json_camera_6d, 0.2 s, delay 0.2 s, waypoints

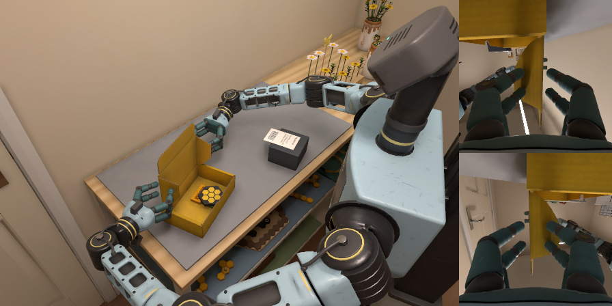R -89 -24 1047, -45 73 -52, 89 34 -29, 32, tips 19 -24 131, 19 24 131, -19 23 130, -19 -24 131. L -188 114 899, 43 -48 77, -89 -35 28, 33, tips 18 24 131, 19 -25 131, -19 -24 131, -19 25 131. Base. Camera 846, 0 -73 -69
{"right": {"position": [-0.089, -0.024, 1.047], "rotation": [0.028, 0.595, 0.804, 0.895, 0.343, -0.286], "gripper": 0.032, "thumb": [0.019, -0.024, 0.131], "index": [0.019, 0.024, 0.131], "middle": [-0.019, 0.023, 0.130], "ring": [-0.019, -0.024, 0.131]}, "left": {"position": [-0.188, 0.114, 0.899], "rotation": [-0.129, 0.806, 0.578, -0.894, -0.347, 0.284], "gripper": 0.033, "thumb": [0.018, 0.024, 0.131], "index": [0.019, -0.025, 0.131], "middle": [-0.019, -0.024, 0.131], "ring": [-0.019, 0.025, 0.131]}, "base": [0.000, 0.000, 0.000]}

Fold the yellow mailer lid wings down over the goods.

{"right": {"position": [-0.093, -0.017, 1.040], "rotation": [0.029, 0.594, 0.804, 0.894, 0.344, -0.287], "gripper": 0.013, "thumb": [0.019, -0.022, 0.131], "index": [0.019, 0.022, 0.131], "middle": [-0.019, 0.022, 0.131], "ring": [-0.019, -0.022, 0.131]}, "left": {"position": [-0.184, 0.111, 0.904], "rotation": [-0.125, 0.809, 0.574, -0.897, -0.339, 0.282], "gripper": 0.032, "thumb": [0.018, 0.024, 0.131], "index": [0.019, -0.023, 0.131], "middle": [-0.019, -0.024, 0.131], "ring": [-0.019, 0.024, 0.131]}, "base": [0.000, 0.000, 0.000]}
